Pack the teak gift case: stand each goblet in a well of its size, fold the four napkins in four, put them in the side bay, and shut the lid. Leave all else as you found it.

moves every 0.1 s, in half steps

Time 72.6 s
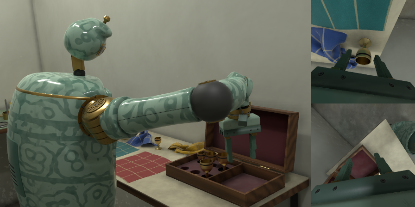C513 R553608518500600500401500487060e524547452 L450638726538591519454500589062e374565673

L504508502
hold
hold
hold
L498498499500500500496
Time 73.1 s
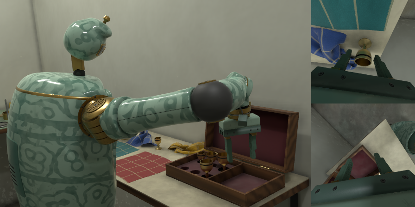C513 R553608518500600500401500487060e524547452 L450639726538591519454500589062e375565674

hold
L500498500500500500496
hold
L500500500501500498496
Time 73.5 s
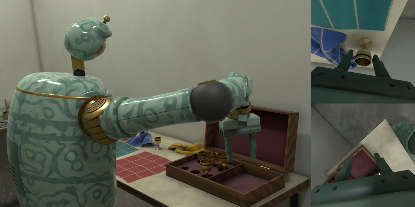C513 R553608518500600500401500487060e524547452 L450639726538590519454500589049e375565674

hold
L498500499500500500496
hold
L500498500500500500496
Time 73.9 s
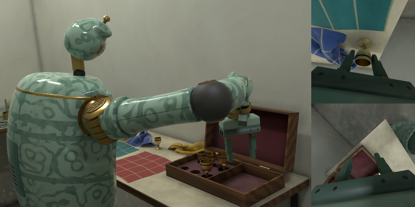C513 R553608518500600500401500487060e524547452 L450639726538590519454500589041e375565674

hold
L500498500500500500496
hold
L498498499500500500496
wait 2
